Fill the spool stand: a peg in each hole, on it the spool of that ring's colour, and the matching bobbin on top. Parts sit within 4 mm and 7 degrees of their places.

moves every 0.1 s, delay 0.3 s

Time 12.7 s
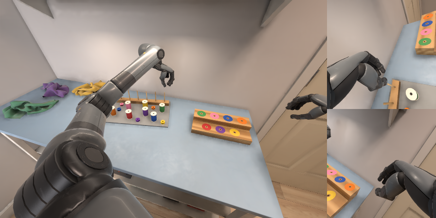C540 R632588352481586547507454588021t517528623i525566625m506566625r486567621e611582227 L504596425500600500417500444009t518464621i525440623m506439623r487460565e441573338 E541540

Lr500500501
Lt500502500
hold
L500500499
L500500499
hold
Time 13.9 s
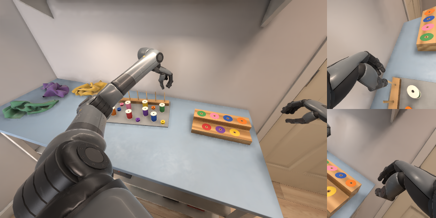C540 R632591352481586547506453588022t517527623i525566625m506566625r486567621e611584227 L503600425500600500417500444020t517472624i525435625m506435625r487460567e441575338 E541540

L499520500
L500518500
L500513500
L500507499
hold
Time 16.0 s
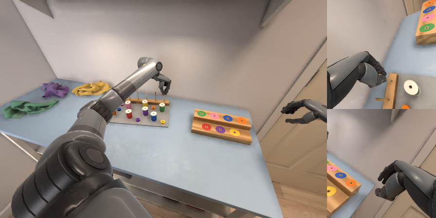C540 R632591352481586547506454588022t517527623i525566625m506566625r486567621e611584227 L502607426500600500417500444000t516462623i524448625m506448625r487460565e440577337 E541540

L500489500
hold
hold
L500500500
L501499500
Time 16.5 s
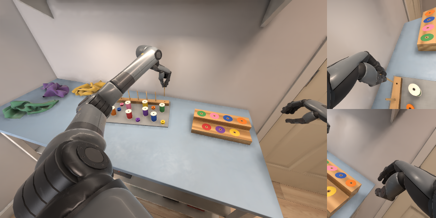C540 R632591352481586547506453588022t517527623i525566625m506566625r486567621e611584227 L502596426500600500417500444000t517461624i524449625m506448625r487460565e441573338 E541540

L504494498
L509488495
L522484488e503494503
L535485481
L543487477
L547490475
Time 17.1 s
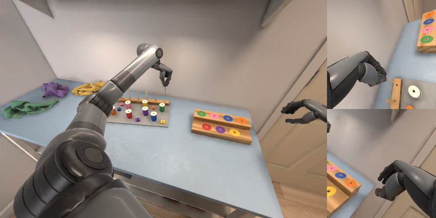C540 R632591352481586547506454588022t517527623i525566625m506566625r486567621e611584227 L505592424500600500417500444000t517461624i524449625m506448625r487460565e442572339 E541540

L549493475500501499500
L549494475
L548494475
L548494474501500499500
L549495474
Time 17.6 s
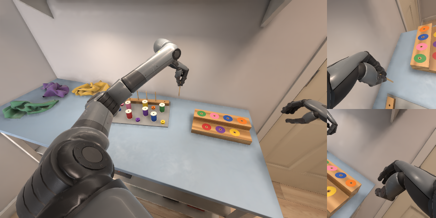C540 R632591352482586547506454588022t517527623i525566625m506566625r486567621e611584227 L530586412500600500417501445000t517461624i524449625m506448625r487460565e451573342 E541540

L549495474500501499500
L549495474500501499500
L548495475
L548494475
L548494474501501499500
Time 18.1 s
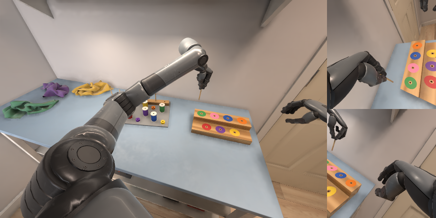C540 R632591352482586547506454588022t517527623i525566625m506566625r486567621e611584227 L557584398501600501416502445000t517461624i524449625m506448625r487460565e467573343 E541540

L549496474
L548498475
L548501475
L547506475501501499500
L542514478
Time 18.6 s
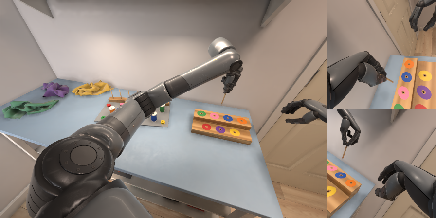C540 R632591352482586547506454588022t517527623i525566625m506566625r486567621e611584227 L584581385502600501416502446000t517461624i524449625m506448625r487460565e487571341 E541540

L532521483500500499500e521502489
L518521490e509504494
L506517497
L500511500
L499505500
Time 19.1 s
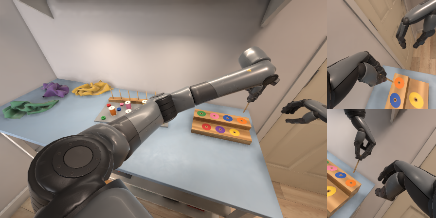C540 R632591352481586547506453588022t517527623i525566625m506566625r486567621e611584227 L605588373502600502415503447000t517461624i524449625m506448625r487460565e501570335 E541540

L500501499
hold
hold
hold
L499505501
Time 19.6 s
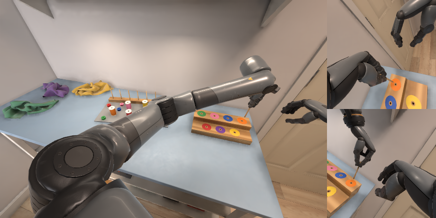C540 R632591352481586547506453588022t517527623i525566625m506566625r486567621e611584227 L606592373503600502416503447000t517461624i524449625m506448625r487460565e501572335 E541540

L499511501
L499514501499500500500
L499513501
L499511500
L500508500
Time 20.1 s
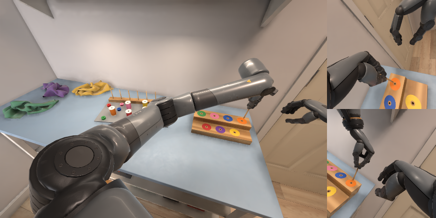C540 R632591352481586547506453588022t517527623i525566625m506566625r486567621e611584227 L606596374503600501416503447000t517461624i524449625m506448625r487460565e500573335 E541540

L500505500
L500503500
hold
hold
hold
